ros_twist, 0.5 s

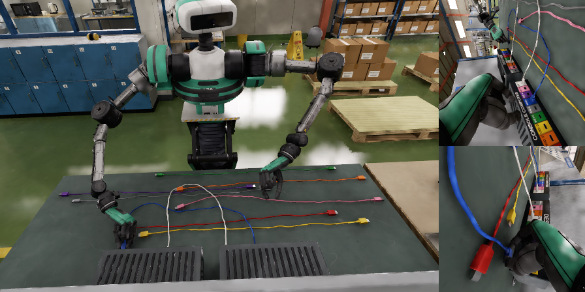R 584 -318 13, 70 -5 -71, 8 100 1, 6, tips 15 32 124, 16 60 126, 7 45 64, -10 43 56, -22 42 51. L 505 215 153, 77 -1 -64, 2 100 0, 9, tips 15 -30 124, 15 -64 125, 7 -43 74, -10 -40 66, -22 -39 60. Base. Camera 1079 38 795, -81 0 -59, 2 100 -3

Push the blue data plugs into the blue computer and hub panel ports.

right_twist: {linear: {x: -0.001, y: -0.002, z: 0.001}, angular: {x: 0.00, y: 0.00, z: -0.02}}
right_gripper: {position: 0.000}
right_thumb: {thumb_x: 0.001, thumb_y: 0.019, thumb_z: -0.007}
right_index: {index_x: 0.003, index_y: -0.020, index_z: -0.009}
right_middle: {middle_x: 0.000, middle_y: 0.000, middle_z: 0.000}
right_ring: {ring_x: 0.000, ring_y: 0.000, ring_z: 0.000}
right_little: {little_x: 0.000, little_y: 0.000, little_z: 0.000}
left_twist: {linear: {x: 0.000, y: 0.000, z: 0.000}, angular: {x: 0.00, y: 0.00, z: 0.00}}
left_gripper: {position: 0.009}
left_thumb: {thumb_x: 0.000, thumb_y: 0.000, thumb_z: 0.000}
left_index: {index_x: 0.000, index_y: 0.000, index_z: 0.000}
left_middle: {middle_x: 0.000, middle_y: 0.000, middle_z: 0.000}
left_ring: {ring_x: 0.000, ring_y: 0.000, ring_z: 0.000}
left_little: {little_x: 0.000, little_y: 0.000, little_z: 0.000}
cmd_vel: {linear: {x: 0.000, y: 0.000}, angular: {z: 0.000}}
